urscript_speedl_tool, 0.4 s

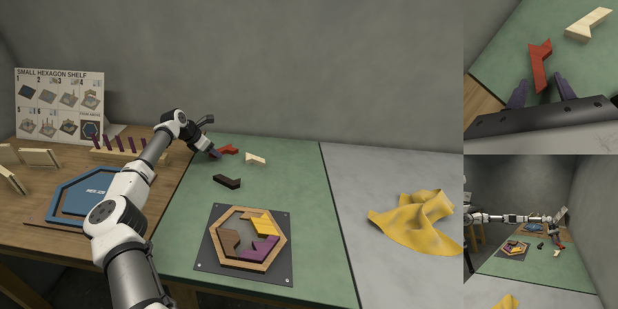R -68 505 712, 51 78 36, 58 0 -82, 53. Base. Camera 531, 0 59 81, 100 0 0

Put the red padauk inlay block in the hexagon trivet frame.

speedl(in_tool([0.000, 0.000, 0.000, 0.01, 0.00, -0.01]), a=5)
rq_move(237)
set_base([0.000, 0.000, 0.000])
